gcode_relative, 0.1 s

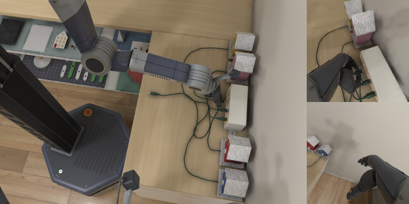R 541 -271 332, 0 0 -100, 100 0 0, 96, tips 15 -12 123, 21 106 124, 4 106 125, -13 107 122, -28 104 102. L 599 217 30, 50 -30 -81, 16 -89 43, 1, tips 18 -34 107, 19 -55 109, 6 -45 64, -10 -43 57, -22 -41 52. Base. Camera 521 -224 971, -15 36 -92, 94 33 -3

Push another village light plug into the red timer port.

T2 G91 G1 X1.3 Y0.4 Z0.3 A0.0 B0.0 C0.0 S0.0
